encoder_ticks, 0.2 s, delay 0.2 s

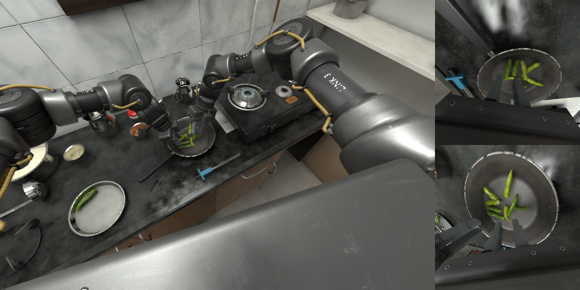R joints 89 11 -124 69 -39 28 -38, 577 -65 77, -15 39 -91, 23 -88 -41, 23. L joints 83 10 -105 80 -58 -1 60, 549 20 81, 2 -26 -97, 99 -16 7, 23. Torso joints 820. Base. Head -17 58. Camera 116 -21 681, 51 -15 -85, -29 -96 0
3056,2171,636,2834,1601,2367,1619,23,2988,2159,851,2956,1388,2042,2734,23,820,0,0,2048,1854,2708

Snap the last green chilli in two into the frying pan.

3119,2222,611,2882,1603,2406,1618,23,3066,2254,813,3100,1371,2068,2507,23,820,0,0,2048,1854,2708
